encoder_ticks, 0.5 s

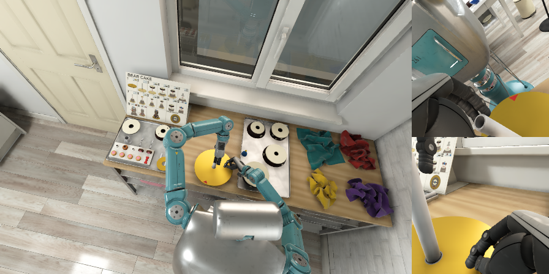R joints 53 9 -63 87 48 -46 51, 479 148 46, -28 62 -73, 91 42 0, 0, tips 13 53 119, 23 44 121, 7 44 66. L joints 116 36 -114 83 137 -95 -118, 450 211 172, 0 0 -100, 93 36 1, 28, tips 15 -25 125, 24 -68 126, 7 -68 125. Torso joints 259. Base. Camera -47 130 1263, 47 15 -87, 42 -90 7
2656,2151,1332,3041,2590,1520,2626,0,13,53,119,23,44,121,7,44,66,3365,2462,752,2992,3612,963,702,28,15,-25,125,24,-68,126,7,-68,125,259,0,0,2048

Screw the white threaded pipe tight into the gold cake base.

2654,2149,1328,3035,2589,1519,2625,0,8,40,123,25,49,124,7,44,62,3462,2709,682,3255,3555,1405,1347,28,16,-25,124,24,-68,125,7,-68,125,259,0,0,2048
